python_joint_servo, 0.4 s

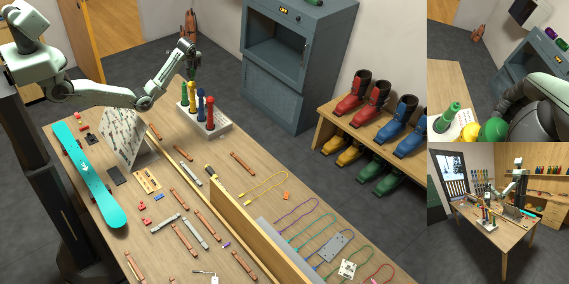R joints 3 52 84 26 -106 -31, 765 61 1188, 0 0 -100, 74 67 0, 39, tips 20 25 149, 31 83 150, 9 84 150, -13 51 67. Torso joints 705. Base. Camera -78 -1358 2298, 40 58 -71, 82 -57 0
arm.servo_j([0.057, 0.905, 1.470, 0.460, -1.857, -0.544])
arm.gripper.move(0.039)
arm.move_thumb(0.020, 0.025, 0.149)
arm.move_index(0.031, 0.083, 0.150)
arm.move_middle(0.009, 0.084, 0.150)
arm.move_ring(-0.013, 0.051, 0.067)
torso.move(0.705)
base.move(0.000, 0.000, 0.000)

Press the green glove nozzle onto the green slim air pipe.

arm.servo_j([-0.077, 0.907, 1.353, 0.442, -1.749, -0.582])
arm.gripper.move(0.024)
arm.move_thumb(0.021, 0.038, 0.146)
arm.move_index(0.030, 0.077, 0.149)
arm.move_middle(0.008, 0.077, 0.148)
arm.move_ring(-0.013, 0.051, 0.068)
